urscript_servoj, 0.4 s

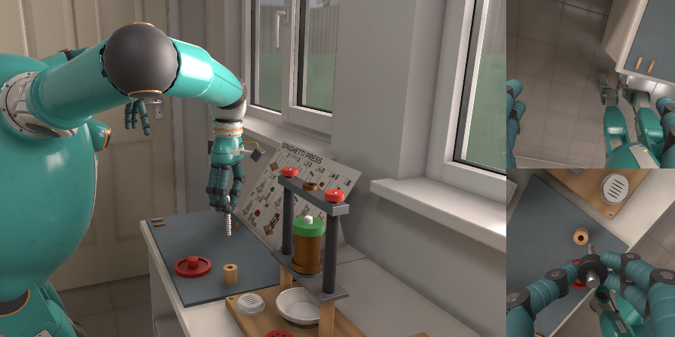R joints 71 105 -64 128 -80 77 14, 332 -370 216, 0 1 -100, -89 -46 0, 19, tips 0 -19 145, 12 17 146, -12 18 147. L joints 87 80 -57 127 -75 95 -22, 358 234 287, 0 0 -100, 0 -100 0, 126, tips 0 75 145, 12 -74 147, -12 -74 147. Torso joints 473. Base. Camera -101 -1084 521, 55 79 -27, 82 -57 1
servoj([1.2450, 1.8244, -1.1106, 2.2332, -1.3915, 1.3422, 0.2508]) # right
rq_move(216) # right
set_thumb([0.000, -0.019, 0.145]) # right
set_index([0.012, 0.017, 0.146]) # right
set_middle([-0.012, 0.018, 0.147]) # right
servoj([1.5182, 1.4012, -0.9890, 2.2118, -1.3115, 1.6545, -0.3812]) # left
rq_move(0) # left
set_thumb([0.000, 0.075, 0.145]) # left
set_index([0.012, -0.074, 0.147]) # left
set_middle([-0.012, -0.074, 0.147]) # left
set_torso([0.473])
set_base([0.000, 0.000, 0.0000])

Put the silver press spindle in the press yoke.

servoj([1.2908, 1.9584, -1.0319, 2.1920, -1.2411, 1.4508, -0.4249]) # right
rq_move(246) # right
set_thumb([0.000, 0.009, 0.131]) # right
set_index([0.012, -0.004, 0.136]) # right
set_middle([-0.012, -0.007, 0.136]) # right
set_base([0.000, 0.000, -0.0002])
